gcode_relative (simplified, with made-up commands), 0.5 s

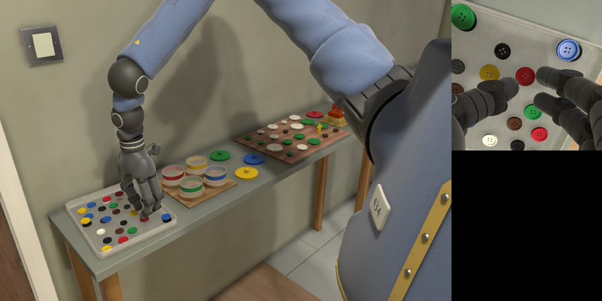R 595 -454 49, 0 -1 -100, -75 66 0, 16, tips 0 -20 176, 15 19 178, -15 19 178. Base. Camera 387 376 612, -2 -90 -44, -100 4 -3

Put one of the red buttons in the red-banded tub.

G91 G1 X0.9 Y-1.8 Z-16.0 A0.0 B0.0 C0.0 S16.2
